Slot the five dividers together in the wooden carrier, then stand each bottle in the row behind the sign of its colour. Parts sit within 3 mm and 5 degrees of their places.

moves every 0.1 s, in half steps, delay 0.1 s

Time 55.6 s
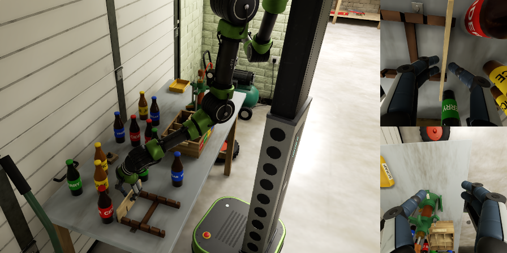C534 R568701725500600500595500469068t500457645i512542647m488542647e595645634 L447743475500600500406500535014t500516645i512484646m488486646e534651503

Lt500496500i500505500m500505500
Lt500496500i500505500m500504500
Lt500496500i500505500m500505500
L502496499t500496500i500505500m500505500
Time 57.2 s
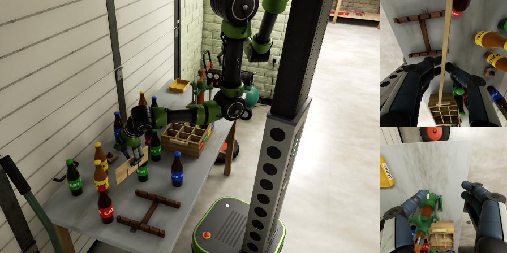C534 R568701725500600500595500469068t500457645i512542647m488542647e595645634 L454701490501600498419502559000t500509644i512492646m488493646e551651511

L578476659499546498500
L579486661499548498500
L577490661501550497500
L577496661501550497500
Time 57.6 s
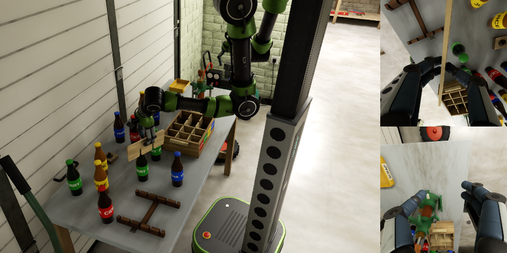C534 R568701725500600500595500469068t500457645i512542647m488542647e595645634 L466697515501600496436503576000t500509644i512492646m488493646e564648508

L577498661501552497500
L577500661499552498500
L579502661499552498500
L580504662499552498500
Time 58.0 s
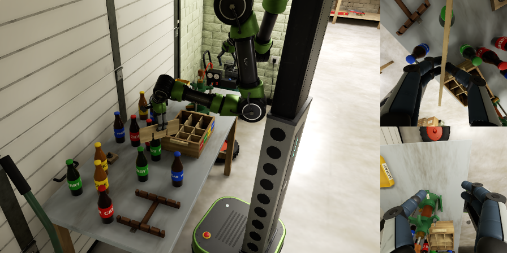C534 R568701725500600500595500469068t500457645i512542647m488542647e595645634 L478696539501600495458505591000t500509644i512492646m488493646e565647498

L578506663499550498500t500478488i500519490m500520490
L578506663499550498500
L578508663501548497500
L580510662501548497500
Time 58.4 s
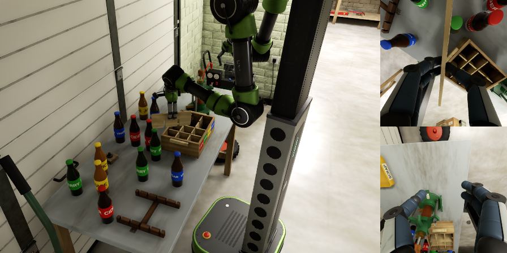C534 R568701725500600500595500469068t500457645i512542647m488542647e595645634 L489697564500600493484507598000t500509644i512492646m488493646e555649494

L580514664501546497500
L580520664499544498500
L579530661500542500500
L578542657500540500500
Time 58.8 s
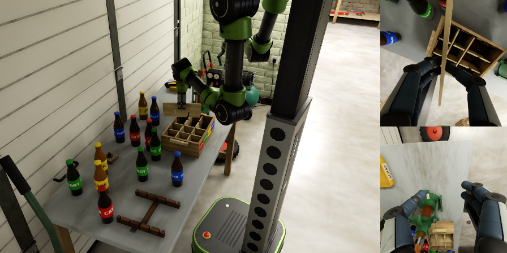C534 R568701725500600500595500469068t500457645i512542647m488542647e595645634 L501699589499600492508508599000t500509644i512492646m488493646e543651504

L570566642500538500500
L561586623499534498500
L545598586501528497500
L528592552502522499500
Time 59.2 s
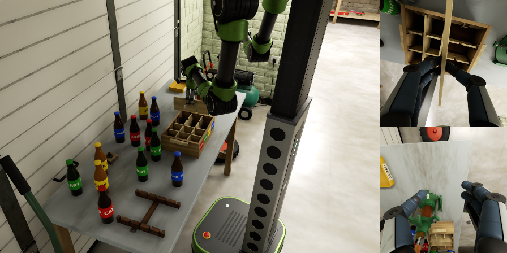C534 R568701726500600500595500469068t500457645i512542647m488542647e595645634 L511709611497600491527510596000t500509644i512492646m488493646e537650518

L515566524
L507538508
hold
hold
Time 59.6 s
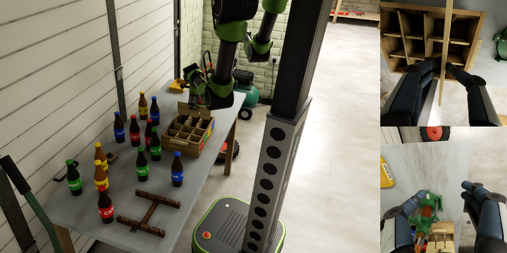C534 R568701725500600500595500469068t500457645i512542647m488542647e595645634 L514719615496600491534509594000t500509644i512492646m488493646e536650522

hold
hold
L498512501
L496528501498502501500
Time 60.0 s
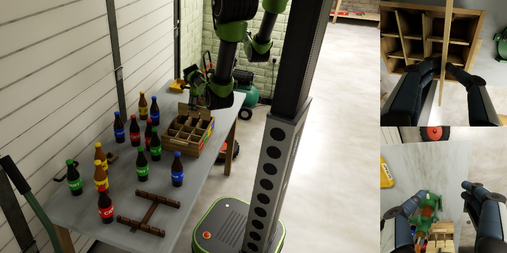C534 R568701725500600500595500469068t500457645i512542647m488542647e595645634 L514720616496600492534509594000t500509644i512492646m488493646e536650522

L498546501
L499558498
L499568498
L499574498
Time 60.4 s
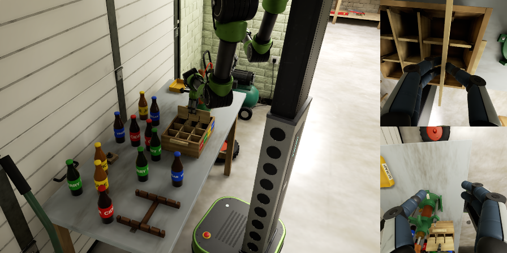C534 R568701725500600500595500469068t500457645i512542647m488542647e595645634 L514728616496599491535510593000t500509644i512492646m488493646e535649525

L501576497
L501574497
L501564497
L501552497
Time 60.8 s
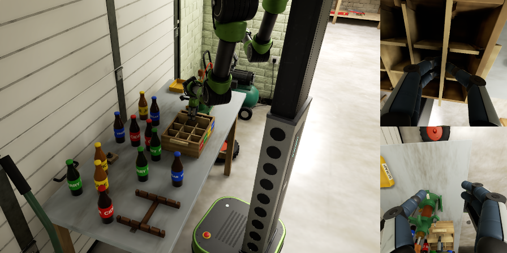C534 R568701725500600500595500469068t500457645i512542647m488542647e595645634 L514739616496599491535510593000t500509644i512492646m488493646e534648529

L501536497
L501520497
L501510497
hold
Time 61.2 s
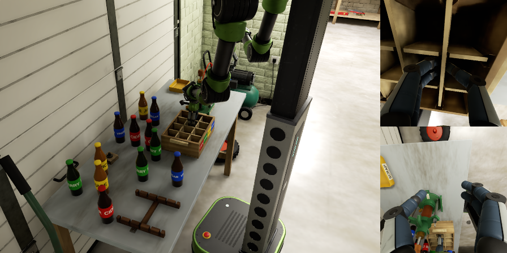C534 R568701725500600500595500469068t500457645i512542647m488542647e595645634 L514744616496599491535510593000t500509644i512492646m488493646e533648531

Lt500479489
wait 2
Lt500489495i500510495m500511495
L501498497t500500499i500501500m500501500
Lt500502500i500499500m500499500
L501496497t500503500i500498500m500497500
L501482497t500503500i500496500m500496500
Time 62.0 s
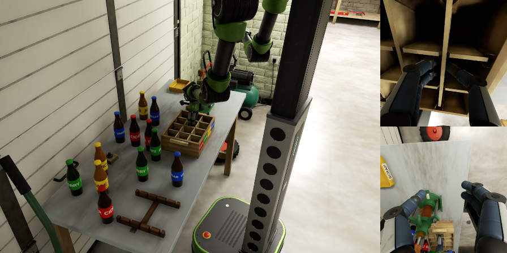C534 R568701725500600500595500469068t500457645i512542647m488542647e595645634 L514744616496600491535510593004t500512644i512490646m488491647e533648531

L501464497t500508501i500490500m500490500
L498428494t500516501i500483500m500483500
L493398488t500513501
L478376470
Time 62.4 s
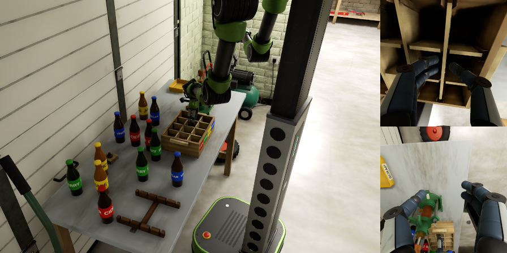C534 R568701726500600500595500469068t500457645i512542647m488542647e595645634 L513736616496600491535510593031t500525645i512477646m488477647e535649527

L462370448502500499500t500503500i500496500m500496500
L439380422503500497500
L423394403503500497500
L411416388505500496500
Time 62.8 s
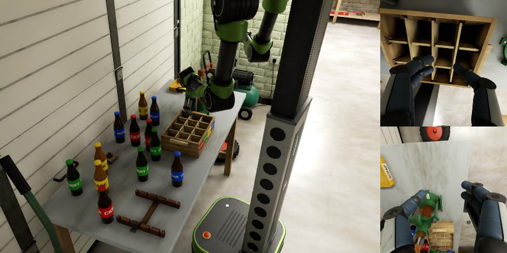C534 R568701725500600500595500469068t500457645i512542647m488542647e595645634 L506717607497600493535508593037t500528645i512473646m488473647e537651516

L405436377
L401458371506500498500
L397474367506500498500
L397488366506500498500
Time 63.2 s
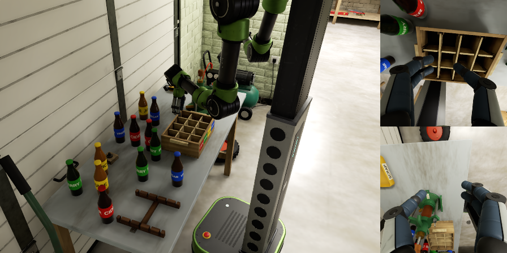C534 R568701725500600500595500469068t500457645i512542647m488542647e595645634 L491709588499600496535504594038t500528645i512473646m488473647e541651507

L397498366504500499500
L398504369504500499500
L403506376504500499500
L415510393
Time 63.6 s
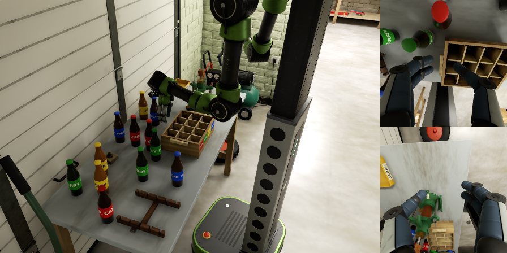C534 R568701725500600500595500469068t500457645i512542647m488542647e595645634 L475708569500600499535501594038t500528645i512473646m488473647e542651507

L434510416502500499500
L458508445
hold
hold
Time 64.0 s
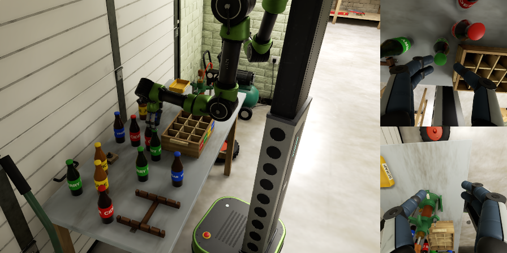C534 R568701725500600500595500469068t500457645i512542647m488542647e595645634 L466710558501600500535500594038t500528645i512473646m488473647e539651508

L498500494
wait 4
L499500498
hold
hold
hold
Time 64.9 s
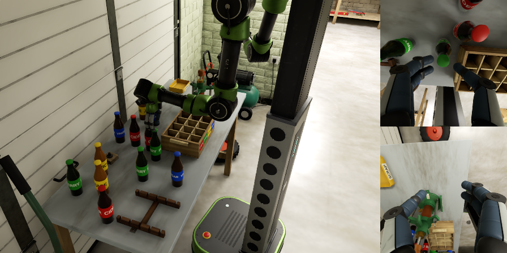C534 R568701725500600500595500469068t500457645i512542647m488542647e595645634 L466710558500600500535500594038t500528645i512473646m488473647e539651508

L501546497t500505500i500496500m500495500
L501594497t500510500i500490500m500490500
L501634497
L501642497
L501610497
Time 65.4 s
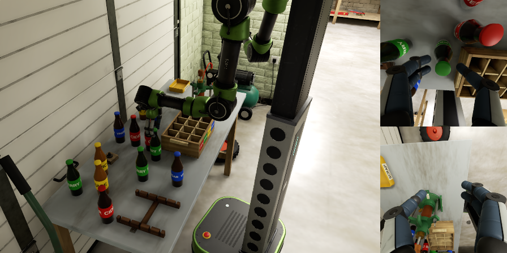C534 R568701725500600500595500469068t500457645i512542647m488542647e595645634 L466723558501600500535500594054t500536645i512465646m488465647e537651509

L502570495501500502500
hold
hold
hold
